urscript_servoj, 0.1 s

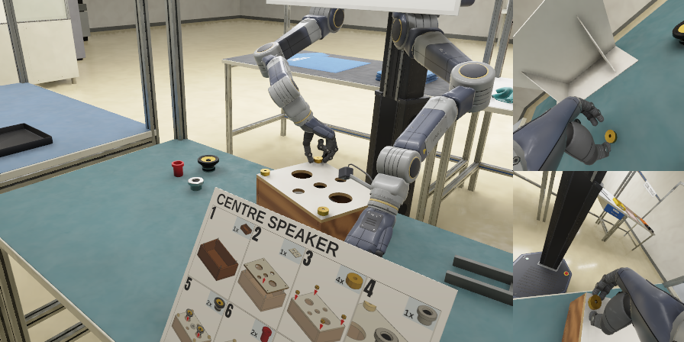R joints -20 68 -78 46 102 -90 -102, 345 163 934, 0 0 -100, -96 27 0, 26, tips 12 25 124, 24 66 125, 6 66 124, -10 42 58, -22 41 52. L joints 69 71 -103 46 79 -31 9, 543 595 876, 0 0 -100, -91 -42 0, 38, tips 15 -20 125, 24 -73 126, 6 -73 125, -10 -40 66, -21 -39 59. Torso joints 670. Base. Camera 1067 1165 1433, -42 -81 -41, -89 46 1
servoj([-0.3506, 1.1826, -1.3619, 0.7955, 1.7877, -1.5652, -1.7790]) # right
rq_move(186) # right
set_thumb([0.012, 0.025, 0.124]) # right
set_index([0.024, 0.066, 0.125]) # right
set_middle([0.006, 0.066, 0.124]) # right
set_ring([-0.010, 0.042, 0.058]) # right
set_little([-0.022, 0.041, 0.052]) # right
servoj([1.2103, 1.2438, -1.8053, 0.8096, 1.3800, -0.5354, 0.1581]) # left
rq_move(154) # left
set_thumb([0.015, -0.020, 0.125]) # left
set_index([0.024, -0.073, 0.126]) # left
set_middle([0.006, -0.073, 0.125]) # left
set_ring([-0.010, -0.040, 0.066]) # left
set_little([-0.021, -0.039, 0.059]) # left
set_torso([0.670])
set_base([0.000, 0.000, 0.0000])

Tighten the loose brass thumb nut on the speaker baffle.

servoj([-0.3934, 1.1977, -1.3618, 0.7406, 1.7843, -1.6165, -1.8674]) # right
rq_move(188) # right
set_index([0.023, 0.065, 0.125]) # right
servoj([1.2113, 1.2460, -1.8080, 0.8152, 1.3749, -0.5358, 0.1663]) # left
set_base([0.000, 0.000, 0.0002])
